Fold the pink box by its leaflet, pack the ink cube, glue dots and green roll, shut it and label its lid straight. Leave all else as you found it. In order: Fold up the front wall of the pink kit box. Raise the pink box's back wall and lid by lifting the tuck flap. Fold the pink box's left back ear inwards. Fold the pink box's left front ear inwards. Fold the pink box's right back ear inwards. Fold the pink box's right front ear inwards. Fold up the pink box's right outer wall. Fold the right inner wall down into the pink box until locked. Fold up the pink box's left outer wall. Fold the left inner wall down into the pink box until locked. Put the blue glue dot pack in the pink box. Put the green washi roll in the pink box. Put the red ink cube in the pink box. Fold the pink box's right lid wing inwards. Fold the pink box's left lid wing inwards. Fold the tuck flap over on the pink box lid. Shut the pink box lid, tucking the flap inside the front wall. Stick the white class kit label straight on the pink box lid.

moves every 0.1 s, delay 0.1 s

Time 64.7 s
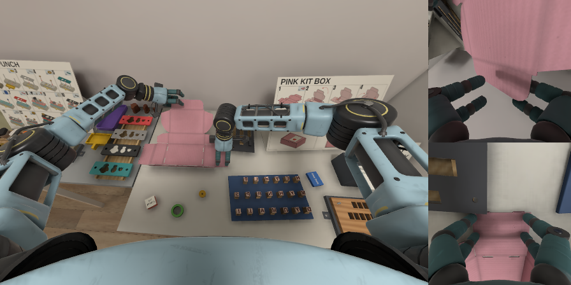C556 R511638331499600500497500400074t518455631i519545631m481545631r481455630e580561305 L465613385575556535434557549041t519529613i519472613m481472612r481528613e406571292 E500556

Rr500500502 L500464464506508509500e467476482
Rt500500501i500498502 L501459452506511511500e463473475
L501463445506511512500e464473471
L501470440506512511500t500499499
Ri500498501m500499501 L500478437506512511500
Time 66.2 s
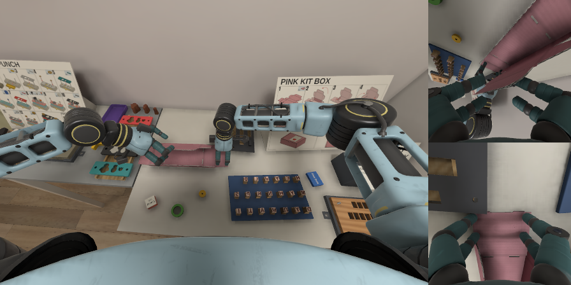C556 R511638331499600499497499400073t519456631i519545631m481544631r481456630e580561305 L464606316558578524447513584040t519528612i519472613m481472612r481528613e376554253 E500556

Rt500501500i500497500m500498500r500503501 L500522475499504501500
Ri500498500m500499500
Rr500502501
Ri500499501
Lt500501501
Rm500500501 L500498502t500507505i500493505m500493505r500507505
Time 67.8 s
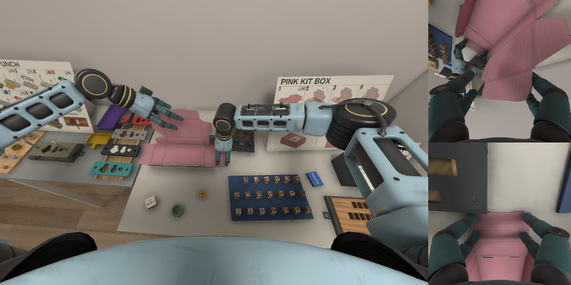C556 R511638331500600499497499400073t519456631i519545630m481544630r481456629e580561305 L463594346562575524442522579081t519549631i519451631m481451631r481549631e383556271 E500556

Ri500497501m500498501r500503501 L438504516496496499500
Rt500501501 L434509505492499502500e494496489
L447518493484502507500
Ri500498501 L464528484475505512500
Rt500501500r500503500 L479536477468507517500
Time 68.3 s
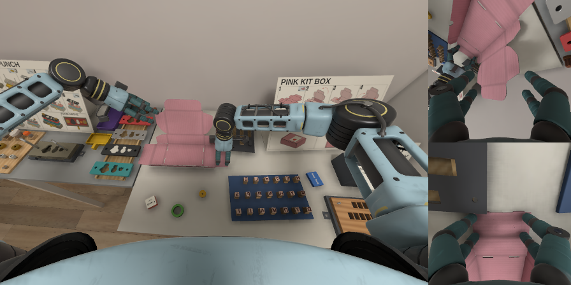C556 R511638331500600499497499400073t519456631i519544630m481544630r481455629e580561305 L440598351561578516440531574081t519549631i519451631m481451631r481549631e382556269 E500556

L487539475465507518500
L493539478466501514500
L500538483467492509500
Rm500499500 L507532491473480501500
L513525499481472495500e505511504
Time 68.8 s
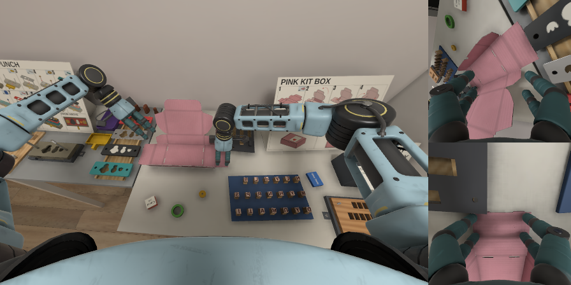C556 R511638331500600499497499400073t519456631i519545630m481544631r481456629e579561305 L435614341547585475434553554081t519549631i519451631m481451631r481549631e390559280 E500556

L512515502490476495500
L507507502
L503502501499495499500
hold
hold
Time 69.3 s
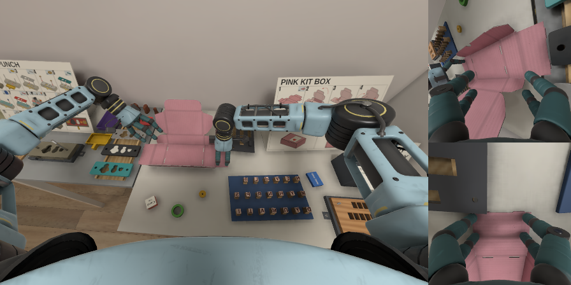C556 R511638331500600499497499400073t519456631i519545630m481544630r481455629e579561305 L439619342557579477427561529081t519549631i519451631m481451631r481549631e391562281 E500556

hold
L506510509
L512521516
L523529513500499500500
L529529502500497500500
Ri500499501m500500501r500501502 L526520485500495500500
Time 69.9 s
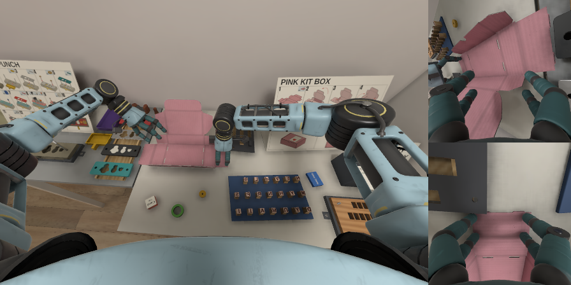C556 R511638331500600499497499400073t519456631i519545630m481544630r481456629e579561305 L442625345557579477427562529081t519549631i519451631m481451631r481549631e395565285 E500556

L519509475500495500500
L513500473500499500500
Ri500498501m500499501r500502500 L512497476500505500500
Rm500499500 L513497483500510500500
L516497488500511500500r500499500e504497506
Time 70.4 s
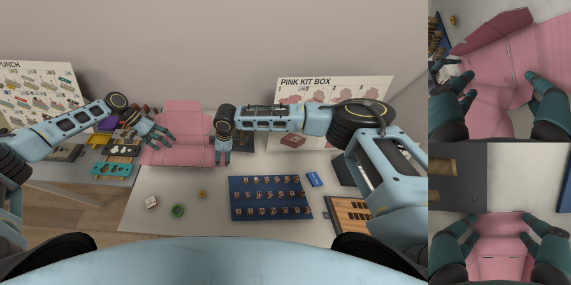C556 R511638331500600499497499400073t519456631i519545630m481544630r481455630e580561305 L450629338558579479426561527081t519549631i519451631m481451631r481550631e391567280 E500556

L520498493500506500500
L523499497500500500500r500498500
L527500501500490499500
L528501503500484499500r500497500
L525502505500480499500r500497500
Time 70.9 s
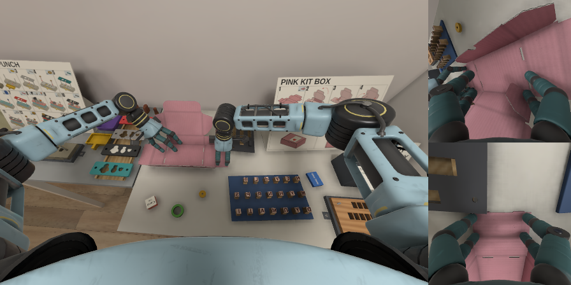C556 R511638331500600499497499400073t519456631i519545630m481544630r481456629e579561305 L458628334556579476427561531081t519549631i519451631m481451631r481550631e393566282 E500556

L520502506500482500500
L512501505500487500500
L505501503500494500500
L497500499500503499500
L490499495500511500500
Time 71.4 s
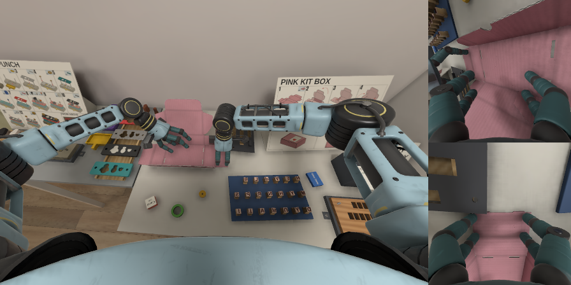C556 R511638331500600499497499400073t519456631i519545630m481544630r481455629e579561305 L466629337560579489422561514081t519549631i519451631m481451631r481548631e392567281 E500556

L482498494500518500500
L476497494500521500500
L474498496500518500500r500501501
L474499497
L471499495500500500500e489493489
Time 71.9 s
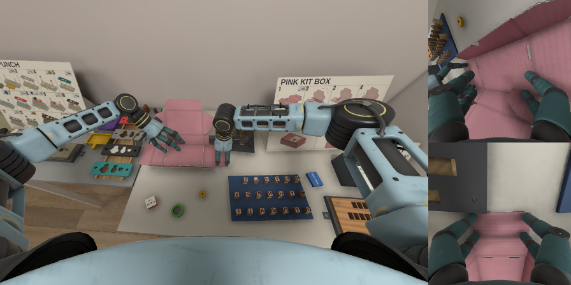C556 R511638331500600499497499400073t519456631i519545630m481544630r481455629e579561305 L458628334557579477427562530081t519549631i519451631m481451631r481547631e392567281 E500556

L469498493500489500500r500501500
L471498493500481500500
L476499496499477500500
L480501497499476500500
L483501497499476500500
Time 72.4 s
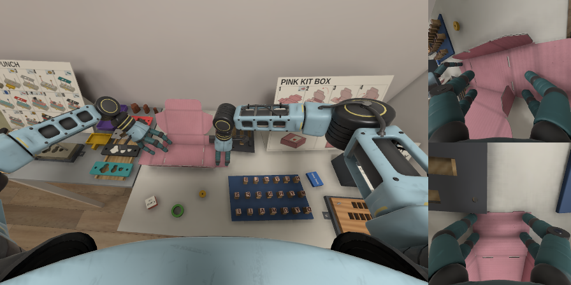C556 R511638331500600499497499400073t519456631i519545630m481544630r481455629e579561305 L446628332560579485424562520081t519549631i519451631m481451631r481549632e386564273 E500556

L485501492500476500500
L487501487500476500500
L491502477500476500500
L497502470500477500500
L513502470500482500500
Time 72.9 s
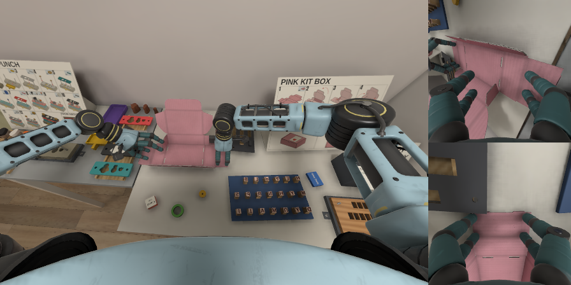C556 R511638331500600499497499400073t519456631i519545630m481544630r481455629e579561305 L440628329561579507422562491081t519549631i519451631m481451631r481549632e379559259 E500556

L528501477500489500500
L531501496500497500500
L524501514
L516501523500499500500
L513500522500495500500
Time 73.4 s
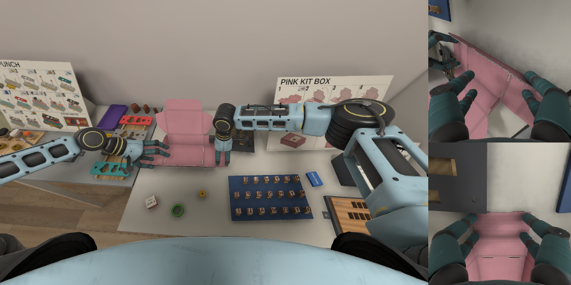C556 R511638331500600499497499400073t519456631i519545630m481544630r481455629e579561305 L448629323559579517424561479082t519549631i519451631m481451631r481549632e377558254 E500556

L515499517500491500500
L516498512500489500500t500499500
L520499506500494500500
L523499502500500500500e505502514
L527500497500510499500
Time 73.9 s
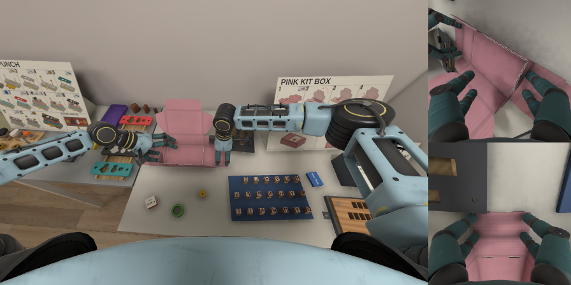C556 R511638331500600499497499400073t519456631i519545630m481544630r481455629e579561305 L454629330557579522426561471082t519549631i519451631m481451631r481549632e379561260 E500556

L528501495500516500500t500498500
L525502492500520500500
L520502491500519500500
L512501493
L506500497
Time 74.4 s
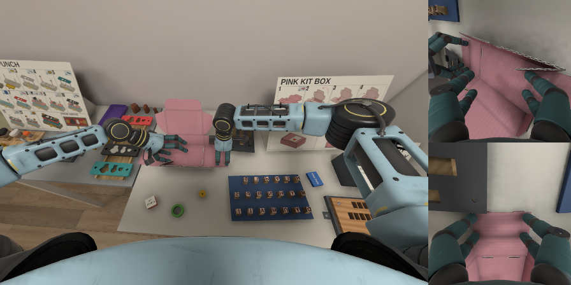C556 R511638331500600499497499400073t519456631i519545630m481544630r481455629e579561305 L464629327560579510422561487081t519548631i519451631m481451631r481549632e383563267 E500556

L497500502500496500500
L490499506500489500500
L482498508500482500500t500501500
L477498508500480500500
L474499506500483500500
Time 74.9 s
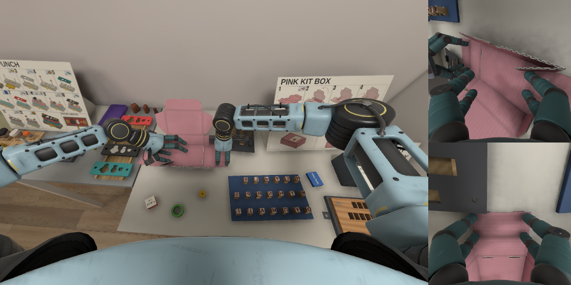C556 R511638331500600499497499400073t519456631i519545630m481544630r481455629e579561305 L463629328560579513423561483080t519548631i519451631m481451631r481549632e382563266 E500556

L473499504500489500500
L471498505500500500500
L471496507500509500500
L479496506500511500500
hold
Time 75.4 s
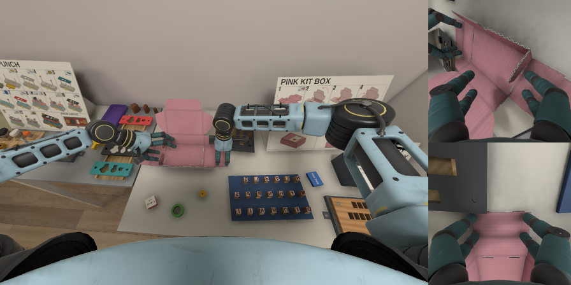C556 R511638331500600499497499400073t519456631i519545630m481544630r481455629e579561305 L451628331558579520425561474081t519549631i519451631m481451631r481549632e379560260 E500556

hold
hold
hold
hold
L502503500499505506500t500492494i500510492m500509492r500491493
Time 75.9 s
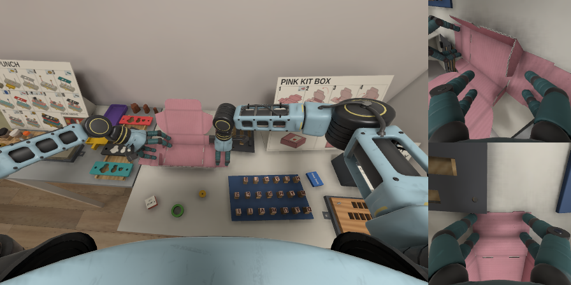C556 R511638331500600499497499400073t519456631i519545630m481544630r481455629e579561305 L448627332559579516424562479081t519549631i519451631m481451631r481549632e379560260 E500556

L504505501499509512500t500487487i500512488m500512488r500489489
L506507501498512516500t500482483i500517484m500517484r500485485
L507507502498512518500t500486485i500514485m500514485r500485484
L507507502498512518500t500490490i500511489m500511489r500488488
L506507502498513518500t500491494i500509492m500509492r500491491e514499528
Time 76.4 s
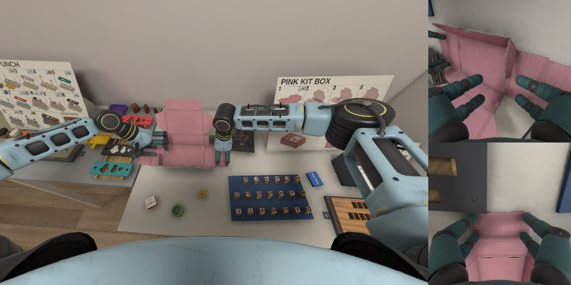C556 R511638331500600499497499400073t519456631i519545630m481544630r481455629e579561305 L449630332546589507412546489042t519529613i519470615m481470615r481531616e382561266 E500556

L505508501498512518500t500491497i500508495m500508495r500492495e515499527
L504508501498511519500t500497499i500508498m500508498r500492498
L502508501499507517500t500496500i500504499m500503499r500497499
L501507501500504514500t500498500i500502499m500502499r500498499
L499506500500501512500t500494497i500506496m500506496r500494496
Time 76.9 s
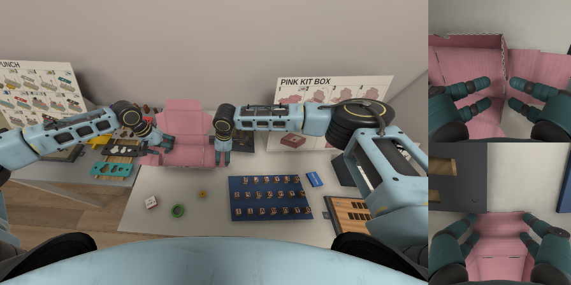C556 R511638331500600499497499400073t519456631i519545630m481544630r481455629e579561305 L450634332522597499403522502024t519520609i519480609m481480609r481521609e388562277 E500556

L499505500500500510500t500499499i500503499m500503499r500496499
L498505500500500510500t500497498i500507497m500507497r500493497
L498506500500500510500t500502502i500499502m500499502r500501502
L498506500501500510500i500498502m500498502
L498505500501500509500
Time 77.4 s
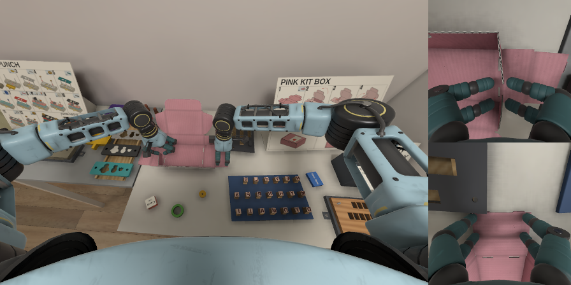C556 R511638331500600499497499400073t519456631i519545630m481544630r481455629e579561305 L449636332507600499400507503016t519517608i519484607m481484607r481516608e391562281 E500556

L499504500500500506500
hold
L501501500500500501500
L500500500
hold
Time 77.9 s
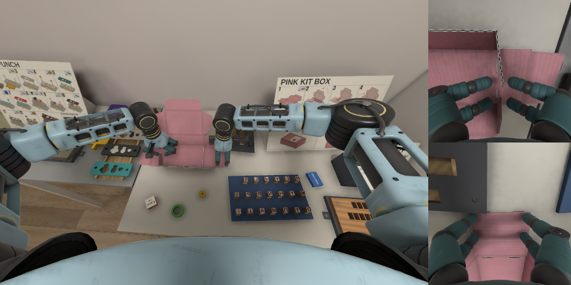C556 R511638331500600499497499400073t519456631i519545630m481544630r481455629e579561305 L448638332500600500400500503020t519518609i519482609m481482609r481518609e393563283 E500556

hold
hold
Lt500495500i500505500m500505500r500495500
hold
Lt500495500i500505500m500505500r500495500
Lt500495500i500505500m500505500r500495500
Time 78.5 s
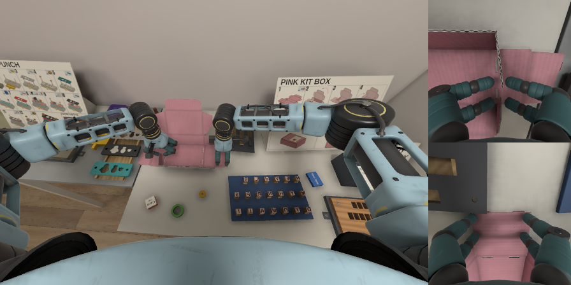C556 R511638331500600499497499400073t519456631i519545630m481544630r481455629e579561305 L448638332500600500400500503012t519514609i519486609m481485609r481515609e393563283 E500556

Lt500495500i500505500m500505500r500495500
Lt500495500i500505500m500505500r500495500
Lt500495500i500505500m500505500r500495500
Lt500495500i500505500m500505500r500495500
Lt500499499i500500499m500500499r500499499
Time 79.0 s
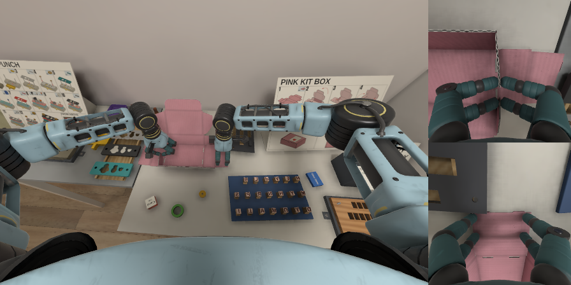C556 R511638331500600499497499400073t519456631i519545630m481544630r481455629e579561305 L448638332500600500400500503000t519508610i519492609m481492609r481508609e393563283 E500556

Lt500499498i500502498m500502498r500498498
Lt500498497i500505496m500504496r500496496
hold
L501500500i500504497
L502502499m500503498r500497498
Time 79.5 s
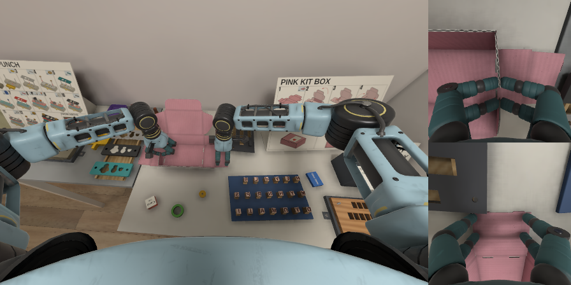C556 R511638331500600499497499400073t519456631i519545630m481544630r481455629e579561305 L448638332500600500400500503000t519507609i519493608m481493608r481507608e393563283 E500556

L502505499
L502508499
L502510499
L503513498
L503515498
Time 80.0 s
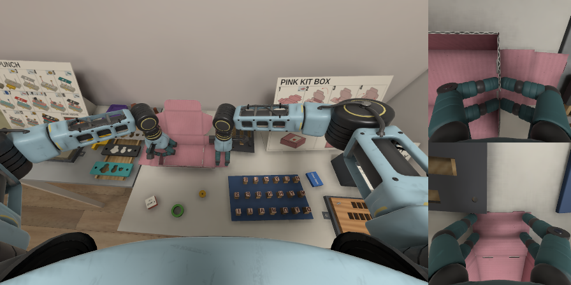C556 R511638331500600499497499400073t519456631i519545630m481544630r481455629e579561305 L449639332500600500400500503000t519507608i519493607m481493607r481507608e393563284 E500556

L502515498498500501500
L501514499495500501500
L500512499491500501500
L500508498487500500500
L501505498489500500500
